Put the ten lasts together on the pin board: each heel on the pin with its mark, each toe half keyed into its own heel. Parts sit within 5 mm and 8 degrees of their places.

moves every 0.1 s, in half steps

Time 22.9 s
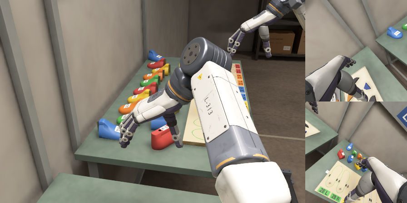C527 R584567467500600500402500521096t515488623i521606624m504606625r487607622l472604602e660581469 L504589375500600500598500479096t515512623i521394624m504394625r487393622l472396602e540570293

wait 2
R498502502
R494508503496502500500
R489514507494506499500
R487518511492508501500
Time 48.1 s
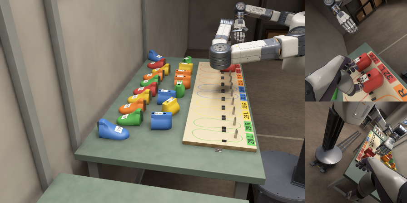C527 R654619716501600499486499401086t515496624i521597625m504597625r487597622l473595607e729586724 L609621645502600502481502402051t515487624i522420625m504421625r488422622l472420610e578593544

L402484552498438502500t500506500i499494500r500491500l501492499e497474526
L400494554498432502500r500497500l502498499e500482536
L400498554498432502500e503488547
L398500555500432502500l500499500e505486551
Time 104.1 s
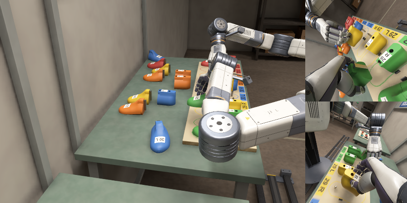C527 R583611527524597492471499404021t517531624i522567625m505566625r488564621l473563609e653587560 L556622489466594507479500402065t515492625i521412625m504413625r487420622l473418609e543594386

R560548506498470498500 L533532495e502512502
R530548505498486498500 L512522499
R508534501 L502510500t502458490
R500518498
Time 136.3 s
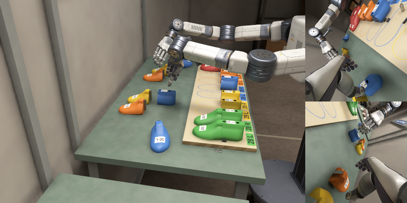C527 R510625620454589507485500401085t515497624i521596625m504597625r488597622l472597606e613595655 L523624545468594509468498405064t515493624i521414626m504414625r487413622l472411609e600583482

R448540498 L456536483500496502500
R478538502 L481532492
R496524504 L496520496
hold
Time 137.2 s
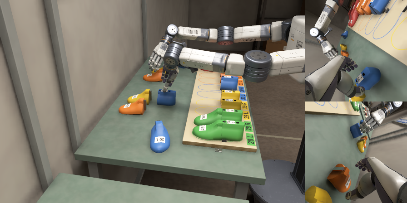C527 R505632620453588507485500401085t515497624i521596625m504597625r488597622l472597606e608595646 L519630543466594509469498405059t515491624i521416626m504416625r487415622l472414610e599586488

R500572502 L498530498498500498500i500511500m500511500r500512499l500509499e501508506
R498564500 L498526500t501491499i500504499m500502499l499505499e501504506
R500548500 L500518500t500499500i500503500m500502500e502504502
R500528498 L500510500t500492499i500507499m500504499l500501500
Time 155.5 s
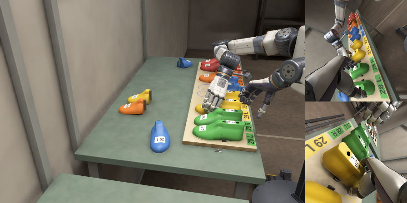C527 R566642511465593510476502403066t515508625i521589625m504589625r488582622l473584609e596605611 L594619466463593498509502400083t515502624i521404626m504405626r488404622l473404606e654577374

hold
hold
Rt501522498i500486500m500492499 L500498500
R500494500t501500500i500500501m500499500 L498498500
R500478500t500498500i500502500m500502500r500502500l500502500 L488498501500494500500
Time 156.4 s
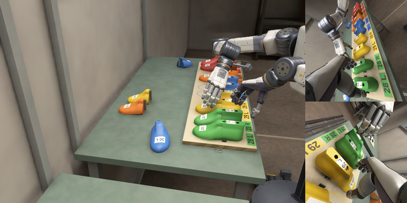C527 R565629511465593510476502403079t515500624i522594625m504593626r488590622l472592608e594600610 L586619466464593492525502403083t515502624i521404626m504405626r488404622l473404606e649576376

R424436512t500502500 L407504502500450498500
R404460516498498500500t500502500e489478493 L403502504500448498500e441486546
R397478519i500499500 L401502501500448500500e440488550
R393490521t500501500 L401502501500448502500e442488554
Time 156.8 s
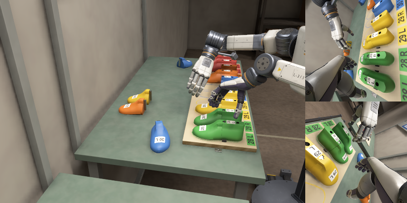C527 R547620514466593509477501403074t515502624i521591626m504591626r488591622l472593608e591596609 L566619466471594481557501418083t515502624i521404626m504405626r488404622l473404606e637574385

R393496519500498500500 L401502501500448500500
R392500517 L399502501500448500500
R389500518 L399502501500448500500
R391500519498500500500 L401504501500448500500
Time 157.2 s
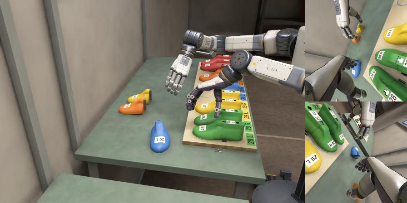C527 R528619517466594509478501402073t515503624i521591625m504591626r488591622l472593608e587596602 L549620465479594473580501441083t515502624i521404626m504405626r488404622l473404606e625573398

R393500519498498500500 L401504499500448500500
R393500519 L401506499500448500500e450500593
R393502519 L401508499500448500500e450500607
R400508517500500502500 L407510500500450500500e458508612
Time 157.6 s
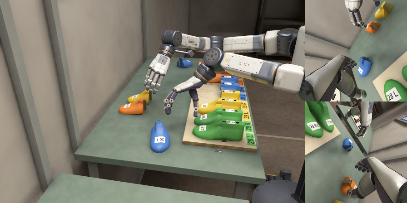C527 R502619520467594507480500402073t515503624i521591625m504591626r488591622l472593608e581595591 L526621464493594467598500479083t515502624i521404626m504405626r488404622l473404606e614573417

R406514516 L413516501500454500500e463518623
R414526515500498502500 L424526500500466502500e472522616
R424540512 L436536499498480502500
R451548509500500500500 L460540498498490502500
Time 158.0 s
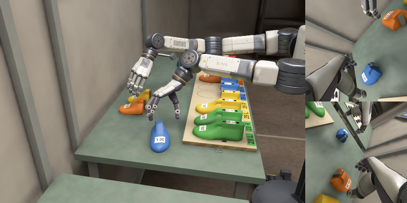C527 R485624523467594506481500402073t515503624i521591625m504591626r488591622l472593608e575593577 L511626464502594466600500504083t515502624i521404626m504405626r488404622l473404606e608577441

R477544504 L482536498
R494528501 L496522498
hold
hold
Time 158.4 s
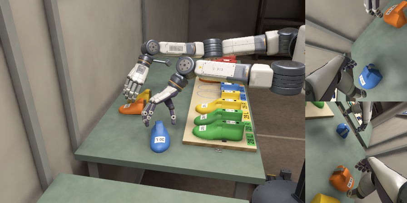C527 R482631523467594506481500402073t515503624i521591625m504591626r488591622l472593608e575594573 L509631464502594466600500505083t515502624i521404626m504405626r488404622l473404606e607581445

hold
hold
R500530502t500494500i500506500m500506500r500506500l500505498 L500530500
R500558504 L498556498500498498500
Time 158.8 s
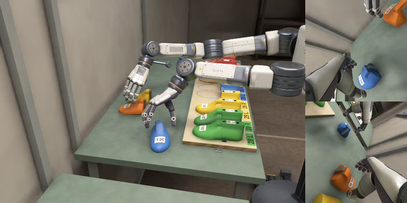C527 R482634524467594507481500402079t515500624i521594626m504594626r488594622l472595607e575595573 L509634464502594466600500505083t515502624i521404626m504405626r488404622l473404606e607582445

R500572502 L498572500
R498566500 L498566500
R500548500 L500550500
R502528498 L500528498
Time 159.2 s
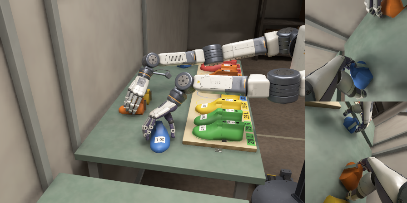C527 R481646524467594506480500402085t515497624i521596626m504596626r488597622l472597606e576601572 L508646464503594466600499506083t515502624i521404626m504405626r488404622l473404606e607589448

R502512500 L502512500
R500504500
hold
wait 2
L500500500
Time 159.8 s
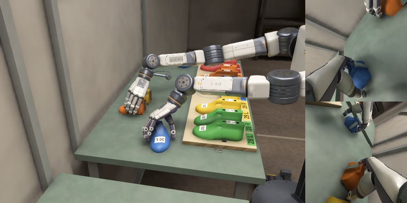C527 R482647524467594506480500402085t515497624i521596626m504596626r488597622l472597606e576602571 L509647464503594466600499506083t515502624i521404626m504405626r488404622l473404606e607590449

Rt500506500i500495500m500495500r500495500l500495502 Lt500493500i500505500m500505500r500506500l500505502
Rt500512500i500489500m500489500r500489500l500490503 Lt500487500i500511500m500511500r500512500l500511503
Rt500512500i500489500m500488500r500489500l500490503 Lt500488500i500510500m500511500r500512500
Rt500507500i500501500m500501500r500489500l500492501 Lt500499500i500498500m500500499r500504500l500508501
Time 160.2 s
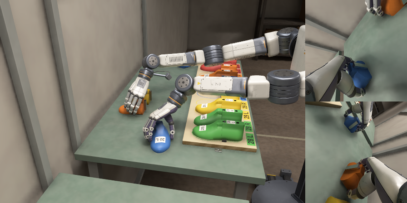C527 R482647524467594506480500402072t515502624i521589625m504590626r488586622l472587609e576602571 L509647464503594466600499506071t515497624i521411626m504410626r488415622l473414609e607590449

Rt501516500i500495500m500498499r500499500l500500501 Lt501483500i500505500m500502499r500499500l500498500
Rt502533497i500486500m500493499r500500499 Lt502466496i500514500m500507499
R500498500t502544492i500476499m500487499r500497499 L498498500t503455491i500523499m500513499
R500486500m501486499r500493500 L498486500500500502500
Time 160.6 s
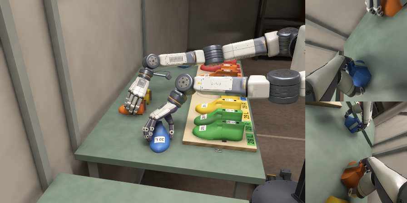C527 R482647524467594506480500402070t516507625i521591626m504592625r487586621l472587610e576602571 L509647464503594466600499506068t515492624i521409626m504408625r488413622l473411609e607590449

R500470498502498502500t502543491i499474498m501484498l500499499 L498470500t503457490i499527498m501517498r500504500l500503500
R500438498r501493500l500499499 L500440498r500503500
R502412498l500500499 L502412498i499528497m500518498r500506500
R502400500l499502499e493452509 L504400500e497444490
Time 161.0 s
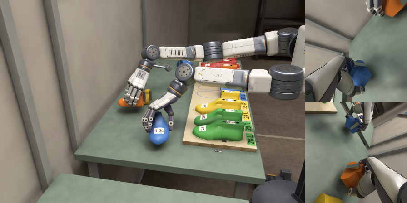C527 R481634524466594507481500402069t516507625i521590626m504591626r487584622l473583611e575598573 L508634463502594466600500506068t516492625i521410626m504409626r487415622l473415609e607585446

R502406500 L502406502e500446500
R502428502 L500430500
R500452500 L500452500
R500478500t500543491l499504498 L502478500
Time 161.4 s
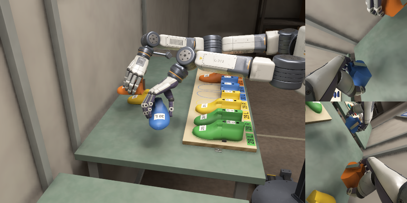C527 R481621524466594507481500402069t516507625i521590626m504591626r487584622l473582611e574590573 L508621464502594466600500506068t516492625i521410625m503409626r487416622l473415609e607576446

Lt501457490m501516498r501505499
R502498500
R502498500 L500498500
Lt500456490i499526498r500503500
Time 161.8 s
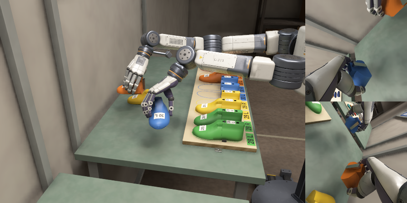C527 R481621524466594507481500402069t516506625i521590626m504591626r487584622l473583611e574589573 L508621464502594466600500506068t516493625i521410625m504409626r488416621l473415609e607576446

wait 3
R502496498 Lr501505500
hold
hold
L502498500
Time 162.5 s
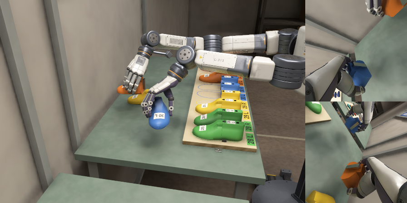C527 R482621524466594507481500402069t516506625i521590626m504591626r487584622l473583611e574589573 L508621464502594466600500506068t515492625i521410626m504409626r488416622l473415609e607576446

Rt499543490l500503498
hold
B499499497
B498496487
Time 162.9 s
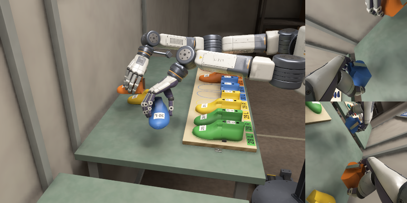C527 R482621525466594507481501402069t515507625i521590626m504591626r487584622l474583611e574589573 L508621465502594466600500505068t515492625i521410626m504409626r488416622l473415609e607576446

B496492472
Lt500457489 B493488457
B491484445
R503496506498500500500 B490480436
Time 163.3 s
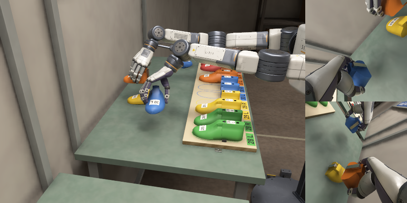C527 R487621560467594512467501405069t514507625i521590626m504591626r487584622l474583611e583589592 L505621496497594466600500492068t515493625i521410626m504409626r488416622l473415609e602576462

B490477430
B491476426
B492476426
B494477429
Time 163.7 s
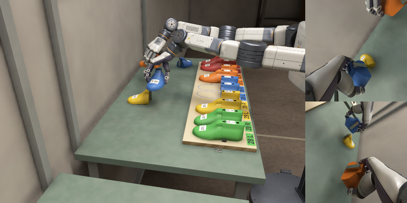C527 R504621614470594518448500415069t514506625i521590626m504591626r487584622l474583611e605589624 L508621548490594467596500471068t515493624i521410626m504409626r488416622l473415609e595576493

B496479435
B497481443
Rt502543491m500484498r502494499l499503498 B499485455
B500490469
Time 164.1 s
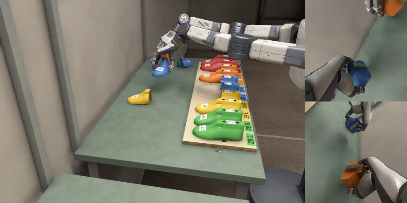C527 R522621650473594522435500424069t515506625i521590626m504591626r488584622l474582611e625589646 L515621585485594469590500456068t515493624i521410626m504409626r488416622l473415609e593576519

B500495484
hold
hold
hold
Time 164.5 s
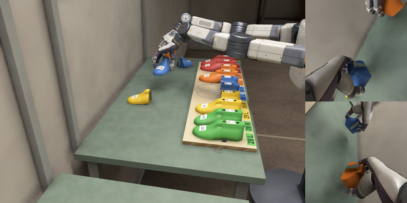C527 R523621653474594523434500425069t515506625i521590626m504591626r488584621l474582611e628589649 L516621587484594470589500455068t515493624i521410626m504409626r488416622l473415609e592576522

hold
hold
R502498500
hold
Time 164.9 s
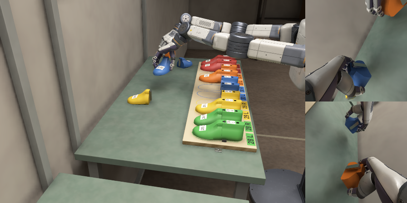C527 R523621653474594523434500425069t515506625i521590626m504591626r488584621l474582611e628589649 L516621588484594470589500455068t515493624i521410626m504409626r488416622l473415609e592576522

hold
hold
hold
R515498494500496500500 L513496493500508500500
R530496485500494500500 L526496485500516500500
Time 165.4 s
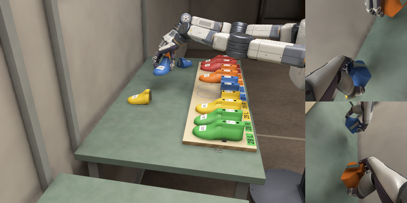C527 R524621653474594523435500424069t515506625i521590626m504591626r488584621l474582611e629590650 L517621588484594470588500453068t515493624i521410626m504409626r488416622l473415609e591576521

R553496476500488500500 L543496472500528500500
R570496469500484500500 L560496464500540500500
R584498463500480500500 L575496454500550500500
R595498456498478500500 L588496449500558500500e476494365
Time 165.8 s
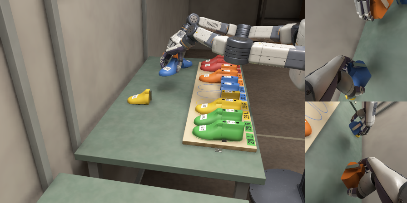C527 R537621647472594520443500418069t515506625i521590626m504591626r488584621l474582611e640595659 L528621581476594475573501432068t515493624i521410626m504409626r488416622l473415609e584575498

R601498455498476500500 L595498444500562498500e488494368
R603498455500476500500e580508543 L595496444500562498500
R603498455500476500500t503543491r501494500l499503498e578500539 L593496444500564498500
R604498453498476498500e577498532 L592498446500564498500
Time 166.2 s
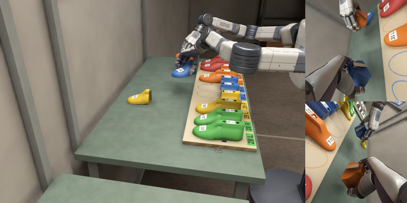C527 R558621638468593516457500410069t515506625i521590626m504591626r488584621l474583611e657598669 L546620571467594488537501407068t515493624i521410626m504409626r488416622l473415609e583574473

R603500455498476498500e575498528 L593500444498564498500
R601500455498476498500e572492524 L590500445500562500500
R597502456498478500500 L586504447500558500500
R595508456498478500500 L584510449500552498500
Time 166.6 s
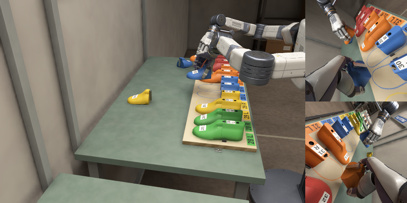C527 R578621629466594510473500404069t516506625i521590626m504591626r488584622l474582611e672596674 L565621561465594502494500400068t515493624i521410626m504409626r488416622l473415609e587577454

R574520466498486498500 L564520463500534498500
R547532479 L539530478500516498500
R519530492t500543490l499504498 L515528492
R504518498 L502518498
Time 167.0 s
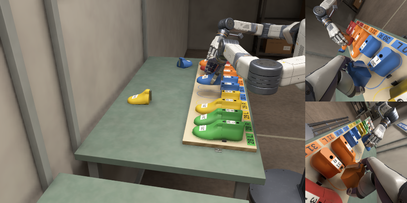C527 R589627624467594507479500402069t516506625i521590626m504591626r488584622l474582611e681596676 L574626555466594508479500402068t515493624i521410626m504409626r488416622l473415609e590581447

R500504500
hold
hold
hold
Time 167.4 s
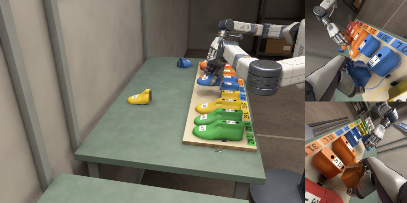C527 R589627624467594507479500402069t516506625i521590626m504591626r488584622l474583611e681596676 L574627555467594508479500402068t515493624i521410626m504409626r488416622l473415609e590581447

Lt502457490m501516498
hold
L502498500
R506500503501500506500 L506500499499500506500
R512504505503502510500 L512504497499502510500
R514508503503504508500 L512506497499502508500
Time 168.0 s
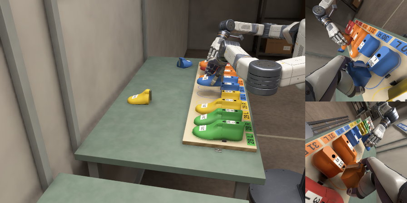C527 R590628625464593508478500402069t516506625i521590626m504591626r488584622l473583611e684595676 L575628555464593507478499402068t515493625i521410626m504409626r488416622l473415609e590581447

R508508501 L506508499500502504500
R502508498500500502500 L500510500
R498510500 L498510500
R500510500t499543491l499503498 L500508500
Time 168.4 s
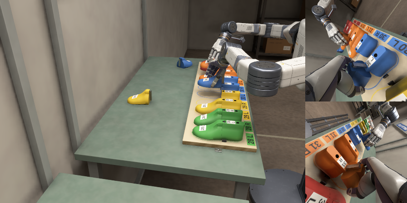C527 R591630625462592509477500403069t516506625i521590626m504591626r488584622l473583611e686595677 L576630555462592507478499403068t515493625i521410626m504409626r488416622l473415609e590582447

R502508500 L502508500
hold
R500502500 L500502500
hold
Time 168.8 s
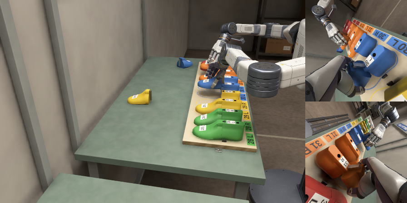C527 R591631625462592509477500403069t515506625i521590626m504591626r488584622l473583611e686595677 L576631555462592507478499403068t515493625i521410626m504409626r488416622l473415609e590583447

hold
R500516498 L500516500502500500500
R500534496498498498500 L500534500
R499546494498494498500 L500546500
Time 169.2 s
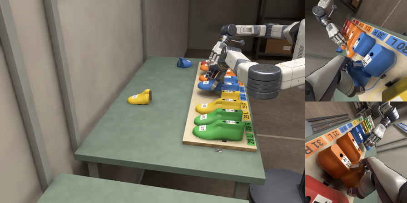C527 R591635625462592508477500403069t515506625i521590626m504591626r488584622l473583611e686596676 L576635555462592508478499403068t515493625i521410626m504409626r488416622l473415609e590585447

R499544494500492500500 L500546502500502500500
R500534496500494500500 L500536500
R500520498 L500520500
L500506500
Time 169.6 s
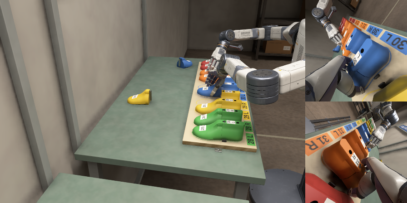C527 R591642624462592507481499402069t515506625i521590626m504591626r488584622l473583611e685598676 L576642556462592508477499403068t515493625i521410626m504409626r488416622l473415609e591589447

hold
hold
Rt499523498i499487500m500492499r501497500l500502500 Lt501477498i499513500m500508500r500502500
R500494500t501500500i500500501m500499500r500499500l500500501 L500496500t500501500i500501500m500501500r500501500
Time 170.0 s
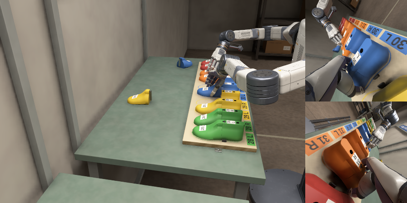C527 R591642624462592506481499402070t515506625i521590626m504591626r488584622l473584611e685599676 L576642556462592508477499403069t515493625i521410626m504409626r488416622l473415609e591589447

R500476500t500498500i500502500m500502500r500502500l500502500 L500480500t500502500i500498500m500498500r500498500l500498500
R500454500t500496500i500504500m500504500r500505500l500503499 L500458500t500503500i500496500m500496500r500495500
R497430506t499492499i500505499m500505500r500508500l500506498 L496434500t500513499i500490500m500490500r500488500l500490497e498462496
R493420513500504500500t500495500i500501500m500501500l499506498 L486422499t500509500i500494500m500495500e498454496
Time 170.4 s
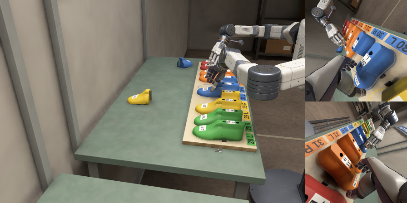C527 R590632624462592507481499402081t515499624i522595625m504595626r488590622l473588609e685597676 L575632556462592509477499403085t515502624i521402626m504402626r488408622l472408608e590585447

R481426528500522500500t500499500i500498500m500497500r500504500l499505499e494488503 L460422498502500502500t500504500i500501500m500501500e500458498
R472446539500544498500t500502500l499504499e496480504 L436436495502498504500t500498500m500503499
R463462548500562498500 L414454493501498508500
R458472552500572500500t500502500l500502499 L406472494503498510500
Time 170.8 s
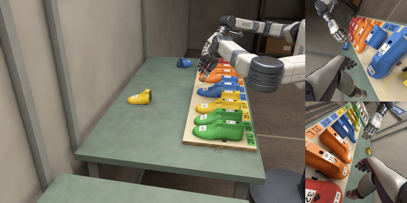C527 R585622632466593516456500410077t515500624i521593626m504592626r488593622l472593608e683593677 L564621555459591509477500403083t515503624i521405626m504405625r488404622l472404606e590578447

R458484554498574500500t500501500 L400490493503498510500t500499500
R456490558498576500500 L400498493503498510500
R456498558500574500500 L400500493503498510500
R456500558500576500500 L400500493503498510500
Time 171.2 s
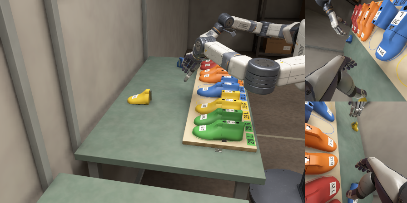C527 R577619644480593530416499445076t515501624i521593626m504592626r488593622l473591609e678593676 L543619553453587510479500402082t516502624i521405626m504405625r488404622l472404606e589581450

R456502558500574500500 L400502493503498510500e489508527
R453502559500574500500 L400502495503498512500e489504531
R453502561500574500500 L400502493503498512500
R453502561498576500500 L400500493503498512500
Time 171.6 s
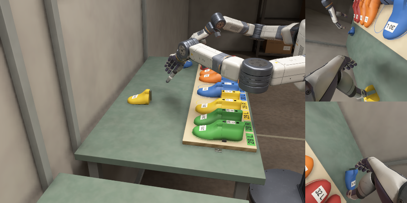C527 R567619658500594535400499502076t515501624i521592626m504592626r488593622l473590609e666596673 L519619551445583511480500402082t516502624i521405626m504404625r488404622l472404606e587583456

R455504562498576500500e425500472 L400502493503498510500
R455508562500576500500 L400504493503498510500
R455514562500576500500 L400510493503498512500
R457522560500572500500 L402522494501498512500
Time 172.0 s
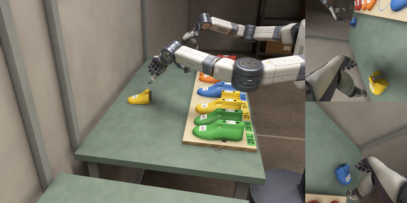C527 R558620670517594529415500553076t515501624i521592626m504592626r488593622l473590609e650597666 L499621549439579512481501402082t516502624i521405626m504404625r488404622l472404606e584587467

R462534556500554498500 L416536495501498508500
R469546549502532498500 L438548497
R481548530502514500500 L466544498
R493540511 L488534499
